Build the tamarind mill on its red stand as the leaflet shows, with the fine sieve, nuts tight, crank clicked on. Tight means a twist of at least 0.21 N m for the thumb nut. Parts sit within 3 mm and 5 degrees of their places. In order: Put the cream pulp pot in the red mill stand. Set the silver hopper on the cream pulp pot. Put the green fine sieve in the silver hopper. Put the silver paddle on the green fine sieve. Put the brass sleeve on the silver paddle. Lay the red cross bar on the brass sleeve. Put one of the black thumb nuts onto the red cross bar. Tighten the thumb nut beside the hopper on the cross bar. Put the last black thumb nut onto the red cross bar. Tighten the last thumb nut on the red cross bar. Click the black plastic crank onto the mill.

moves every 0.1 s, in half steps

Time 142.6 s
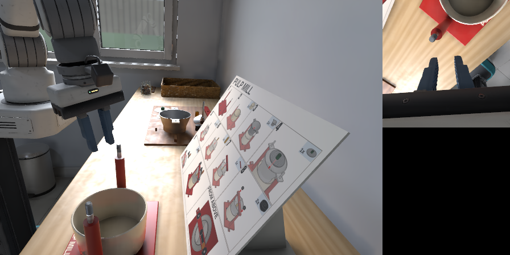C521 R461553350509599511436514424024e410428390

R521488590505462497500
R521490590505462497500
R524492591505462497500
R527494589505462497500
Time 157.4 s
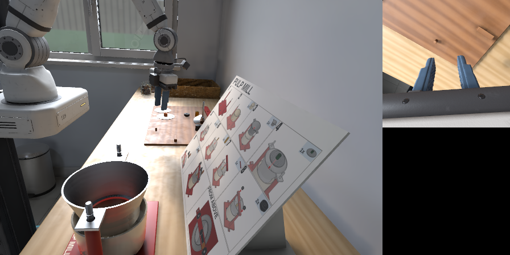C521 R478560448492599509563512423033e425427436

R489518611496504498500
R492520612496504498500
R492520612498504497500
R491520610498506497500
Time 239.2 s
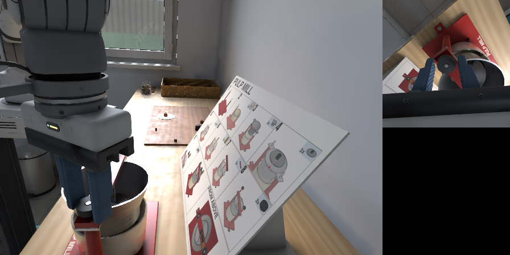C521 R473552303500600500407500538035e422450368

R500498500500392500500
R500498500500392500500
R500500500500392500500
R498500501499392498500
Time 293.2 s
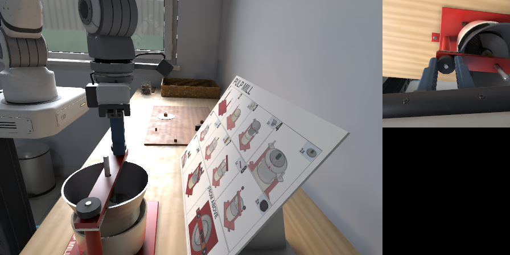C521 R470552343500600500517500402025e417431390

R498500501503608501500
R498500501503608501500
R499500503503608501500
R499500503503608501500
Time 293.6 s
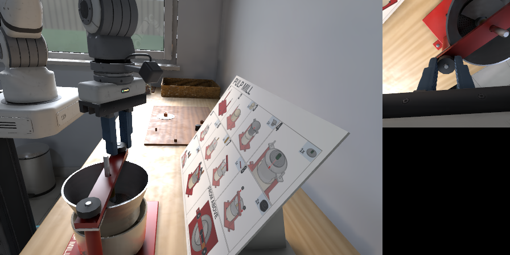C521 R470552343500600499443499418025e417431390

R499500503503608501500
R499500503503608501500
R499500503502608499500
R500500504502608499500
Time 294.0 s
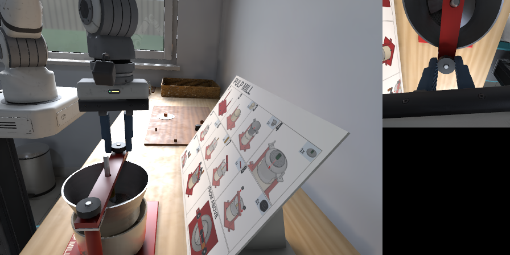C521 R470552343500600499402500482025e417431390

R500500504502608499500
R500500504502608499500
R502500503502608499500
R502500503502608499500
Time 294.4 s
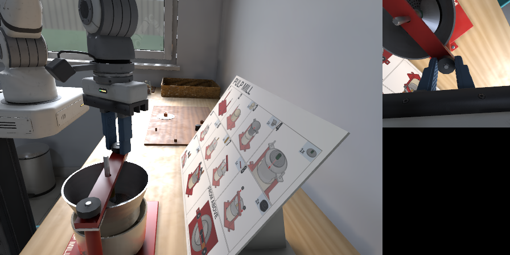C521 R470552343499600499418500557025e418431390

R502500503502608499500
R502500503502604499500
R502500503502586499500
R504498502502568499500
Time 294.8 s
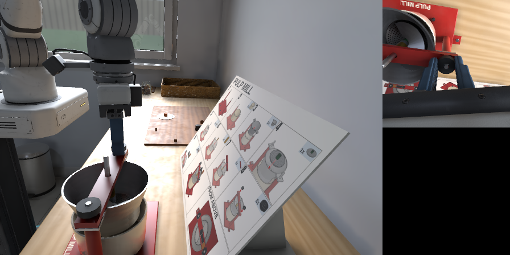C521 R470552343499600499475500597025e418432390

R504500502502558499500
R503500501502558499500
R503500501500558500500
R503500501500554500500
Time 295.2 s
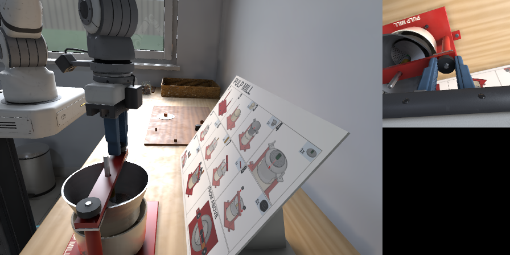C521 R470552343499600500515500599025e418432390

R503500501499536498500
hold
hold
hold
R501500502502504499513
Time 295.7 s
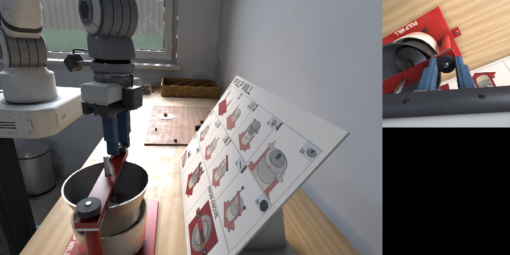C521 R470552343500600499529501596026e418431390

hold
hold
hold
hold
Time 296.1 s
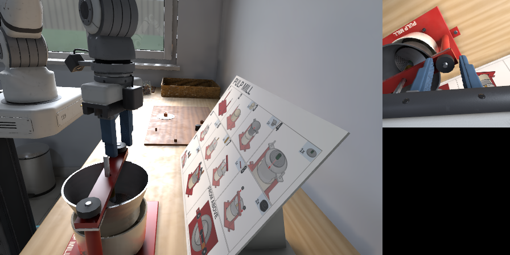C521 R470552344500600500530500595039e418432390

R497498499
R498486501500498500500
R499466503500496500500
R503454510500488500500
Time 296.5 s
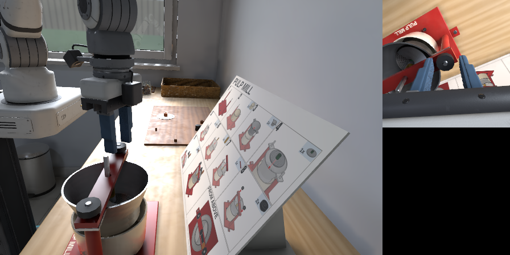C521 R470551344500600500530500595039e416430392

R507456519500474500500
R513466530500464500500
R515478537500460500500
R517486544500460500500
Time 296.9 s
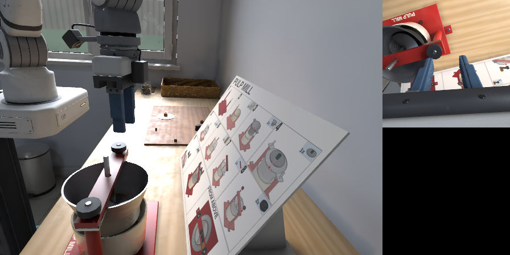C521 R472542349500600500507500600039e414427397

R516490546500462500500
R518492545500462500500
R518494545500462500500
R518498545500462500500
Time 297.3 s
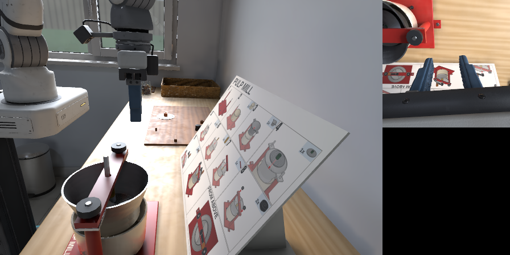C521 R476540359500600500479500598039e414425402

R516500546500462500500
R517500548500462500500
R519502547500462500500
R518502545500462500500
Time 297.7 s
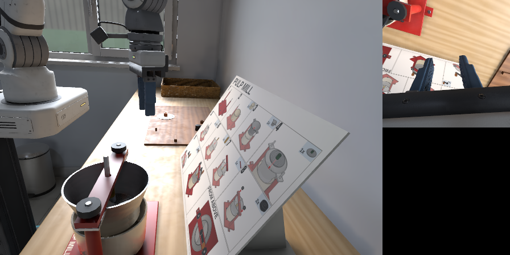C521 R480540369500600499452501588039e415424406

R518504545502460499500
R516504546502460499500
R516506546500462500500
R518506545500462500503
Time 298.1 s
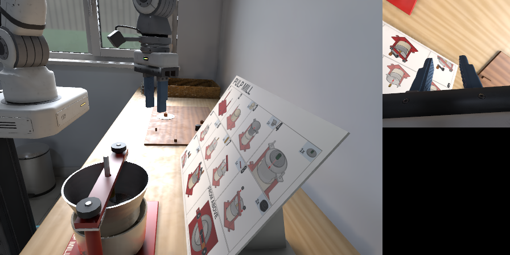C521 R483541379500600499429501571039e417424410

R518506545500462500500
R518508545500462500500
R518508545500462500500
R518510545502462499500
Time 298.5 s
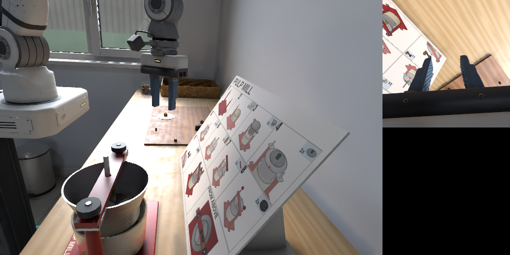C521 R487543388500600499412501548042e419425413

R517510544502462499500
R515510545500462500500
R516510546500462500500
R518512545500462500500
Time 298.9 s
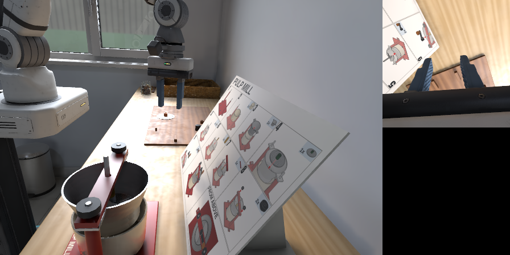C521 R491545398500600499403500522042e422426417

R517512544500462500500
R517512544500460500500
R518512545502460499500
R518514545502462499500
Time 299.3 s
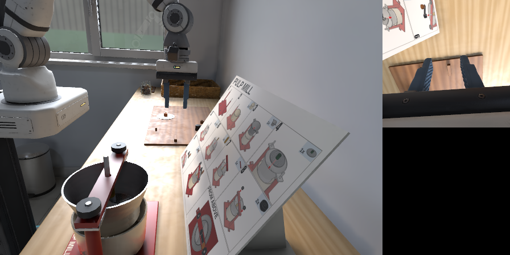C521 R494548407500600500400500493042e425427420

R517514544500462500500
R517512544500462500500
R517512544500462500500
R517514544500462500500
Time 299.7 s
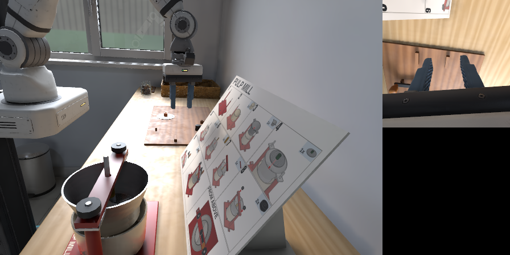C521 R497550415500600500405500469042e429429424

R517516544500462500500
R517514544502462499500
R517514544502462499500
R515514545500462500500
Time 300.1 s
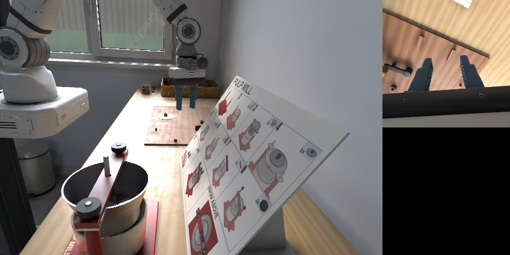C521 R501554426500600500419500441042e432432428

R517516544500462500500
R517516544500460500500
R517514544500460500500
R517514544500462500500
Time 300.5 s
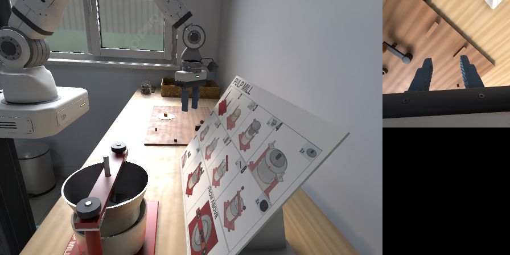C521 R505557435500600500439500421042e436435433

R517514544502462499500
R517514544502462499500
R517514544500462500500
R511510535500470500500
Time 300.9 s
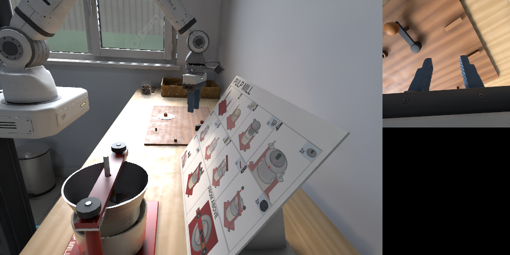C521 R508560444500600500463500407042e440438437

R507504519
hold
R499500498500500500500
hold
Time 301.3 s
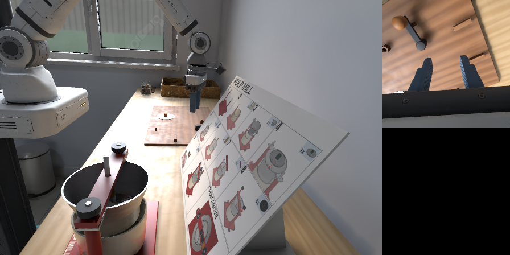C521 R509561447500600500470500405042e441439438

R503502510500492500500
R511506526500476500500
R516510542500464500503
R519512547500462500500
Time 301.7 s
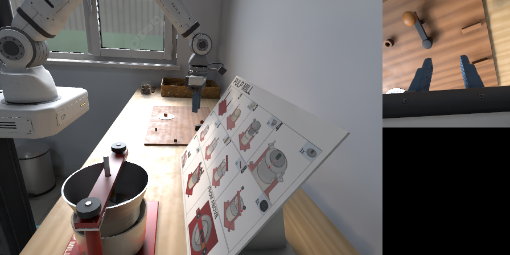C521 R511562452500600500484500401042e443441441

R517510544500464500500
R514508538502466499500
R510506529502474499503
hold
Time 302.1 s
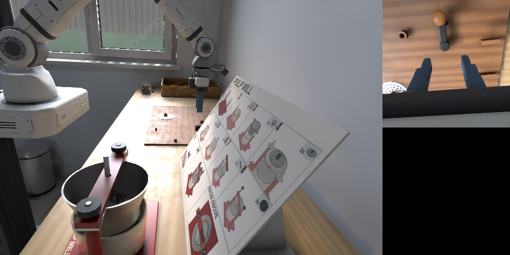C521 R514564460500600500508500400045e445444445

R502500503
hold
hold
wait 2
R500520500
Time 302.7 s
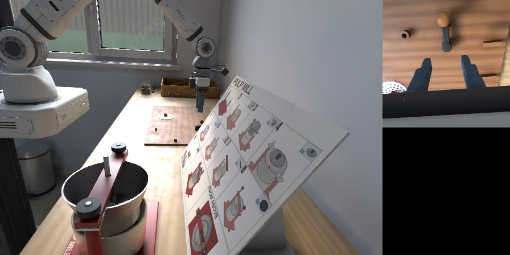C521 R515565460500600501509501400045e445444445

R500544500500500500497
R500564500
R502566499
R502558499499500498497
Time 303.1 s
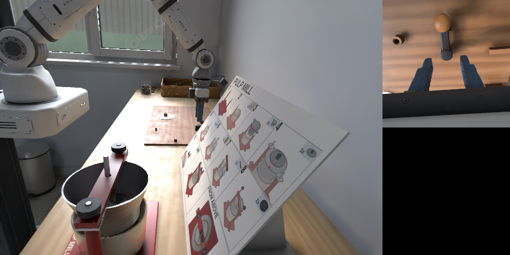C521 R515576460500600501509501400042e450450446

R500546500499500498493
R500536500
R500530500
R500520500
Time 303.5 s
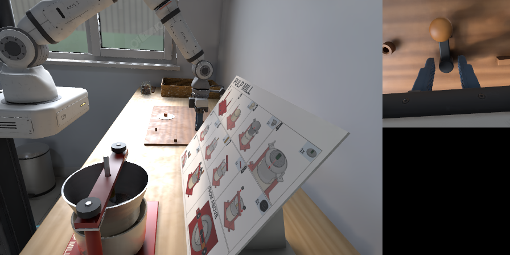C521 R515585460500600500509500400035e454455447

hold
hold
R500498500500500500465
hold
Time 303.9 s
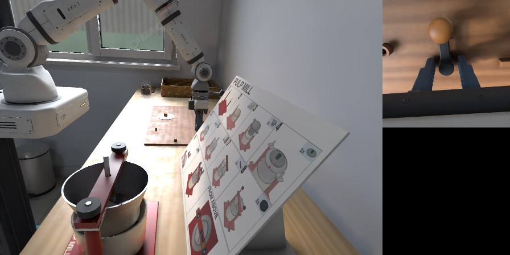C521 R515586460500600500509500400035e454456447

hold
hold
hold
hold
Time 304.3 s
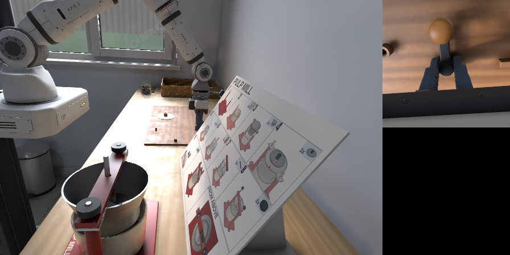C521 R515586460500600500509500400021e454456447

R499496498
R497476499
R498454501
R498444501
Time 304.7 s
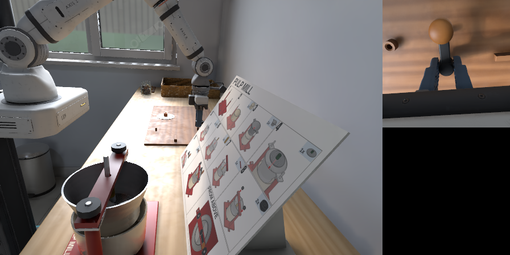C521 R515579460500600500509500400021e452453447

R500450500
R500470500
hold
R500500500
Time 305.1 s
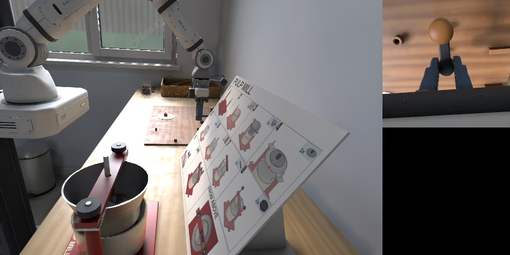C521 R515574460500600500509500400021e449449446

hold
R498498497
R489490478500506500500
R480482454500516500500
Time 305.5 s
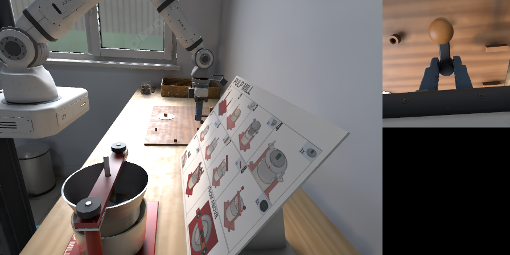C521 R513573457500600500506500400021e449448445

R470472430500524500500
R462466413500530500500
R460464405500532500500
R460464401498532501500
